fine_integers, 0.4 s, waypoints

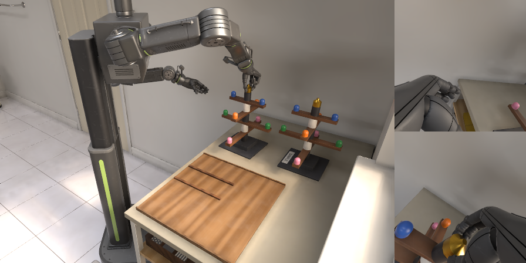R 561 11 302, -2 -1 -100, 78 62 -2, 22, tips 11 21 104, 21 56 106, 5 55 104, -8 33 50, -18 33 45. L 370 260 200, 61 -61 -51, -63 -76 16, 81, tips 13 10 103, 18 -89 104, 3 -90 105, -11 -90 102, -24 -88 86. Base. Camera 257 -1151 742, 5 87 -49, 100 -6 -1
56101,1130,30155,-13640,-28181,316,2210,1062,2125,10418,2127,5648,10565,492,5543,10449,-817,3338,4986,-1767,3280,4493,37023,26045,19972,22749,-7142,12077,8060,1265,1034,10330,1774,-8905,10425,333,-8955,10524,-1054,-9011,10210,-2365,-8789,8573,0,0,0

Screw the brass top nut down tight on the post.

56283,1103,30314,-25708,-18096,58,710,1669,4236,9820,1868,4348,10235,536,4849,10241,-816,3441,4830,-1755,3361,4390,37026,25961,19996,22747,-7139,12075,8060,1265,1034,10330,1774,-8905,10425,333,-8954,10525,-1054,-9011,10210,-2365,-8789,8573,0,0,0
